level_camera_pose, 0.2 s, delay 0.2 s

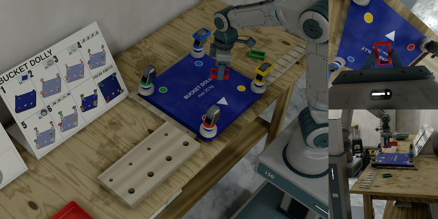R 207 1053 1195, 0 100 0, -10 0 -100, 40. Base. Camera 1200, 1 72 69, 100 -1 0
R552763549500600500490500400040 B500500500

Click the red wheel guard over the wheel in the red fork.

R548757532500600500522500402026
